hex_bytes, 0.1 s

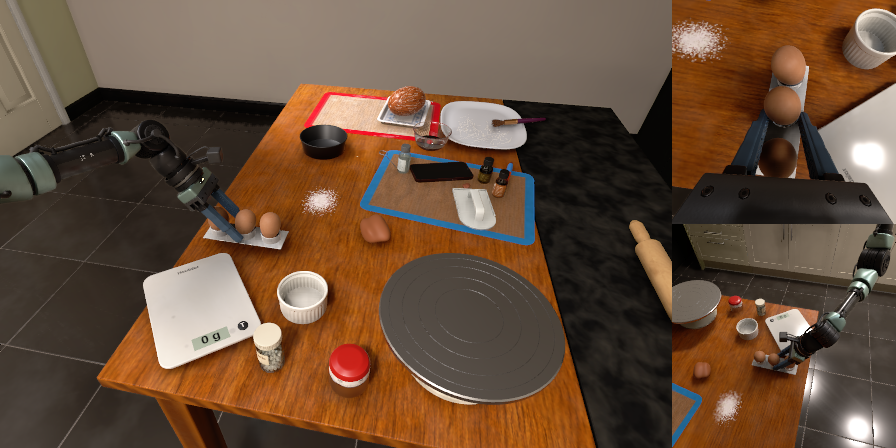R -199 560 652, 58 81 -7, -12 0 -99, 40. Camera 606, 0 64 77, 100 0 0

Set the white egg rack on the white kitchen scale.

8128897B07D47F883D929
